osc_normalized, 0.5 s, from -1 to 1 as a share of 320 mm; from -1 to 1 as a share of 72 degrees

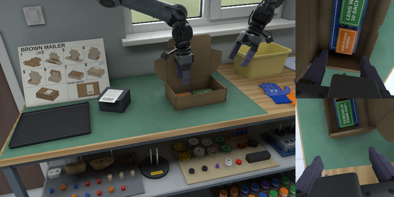R 308 -191 982, -4 43 -90, 100 8 0, 94. L 303 67 922, 1 -4 -100, -100 -8 -1, 66. Base. Camera -637 348 1376, 87 -10 -49, -15 -99 -6

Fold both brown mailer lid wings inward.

[0.122, 0.099, 0.312, 0.137, 0.013, 0.004, 0.11, 0.011, 0.294, 0.224, -0.286, -0.022, 0.001, 0.24, 0.000, 0.000, 0.000]
